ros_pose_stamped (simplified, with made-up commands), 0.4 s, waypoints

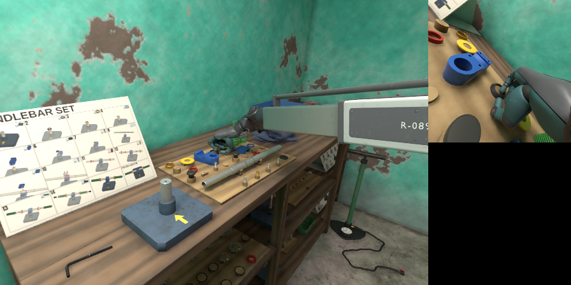R 910 -63 9, 17 13 -98, 79 57 21, 0, tips 18 34 103, 18 62 105, 7 36 86, -8 31 78, -18 32 70. Base. Camera 102 491 433, 78 -51 -36, -54 -84 2
pose: {position: {x: 0.9104, y: -0.0634, z: 0.0095}, orientation: {x: 0.454, y: 0.884, z: 0.096, w: 0.048}}
gripper: {position: 0.0002}
thumb: {thumb_x: 0.0178, thumb_y: 0.0341, thumb_z: 0.1028}
index: {index_x: 0.0185, index_y: 0.0624, index_z: 0.1047}
middle: {middle_x: 0.0067, middle_y: 0.0362, middle_z: 0.0862}
ring: {ring_x: -0.0084, ring_y: 0.0315, ring_z: 0.0784}
little: {little_x: -0.0182, little_y: 0.0324, little_z: 0.0703}
base: {forward: 0.0000, left: 0.0000, turn_left: 0.000}

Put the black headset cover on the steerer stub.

pose: {position: {x: 0.9095, y: -0.0631, z: 0.0050}, orientation: {x: 0.450, y: 0.886, z: 0.095, w: 0.048}}
gripper: {position: 0.0003}
thumb: {thumb_x: 0.0178, thumb_y: 0.0383, thumb_z: 0.1037}
index: {index_x: 0.0194, index_y: 0.0574, index_z: 0.1037}
middle: {middle_x: 0.0067, middle_y: 0.0362, middle_z: 0.0863}
ring: {ring_x: -0.0084, ring_y: 0.0313, ring_z: 0.0773}
little: {little_x: -0.0179, little_y: 0.0326, little_z: 0.0708}
